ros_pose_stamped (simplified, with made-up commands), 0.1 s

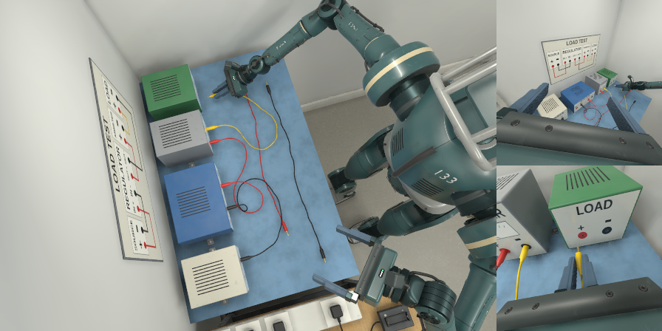R 452 -588 60, 82 -14 -56, -15 -99 3, 11. L 425 100 496, 58 -75 -30, -81 -56 -18, 110. Base. Camera 560 69 1291, -7 -27 -96, -90 43 -5
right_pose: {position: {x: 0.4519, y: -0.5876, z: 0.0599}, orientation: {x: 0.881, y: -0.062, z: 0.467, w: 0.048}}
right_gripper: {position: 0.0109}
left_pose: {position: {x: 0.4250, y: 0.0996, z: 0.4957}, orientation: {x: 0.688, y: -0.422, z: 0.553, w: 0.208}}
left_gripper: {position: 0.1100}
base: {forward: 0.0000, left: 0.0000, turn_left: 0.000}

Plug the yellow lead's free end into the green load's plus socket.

right_pose: {position: {x: 0.4718, y: -0.6020, z: 0.0559}, orientation: {x: 0.881, y: -0.062, z: 0.466, w: 0.050}}
right_gripper: {position: 0.0000}
left_pose: {position: {x: 0.4252, y: 0.0998, z: 0.4955}, orientation: {x: 0.688, y: -0.422, z: 0.553, w: 0.209}}
base: {forward: 0.0001, left: 0.0000, turn_left: 0.000}
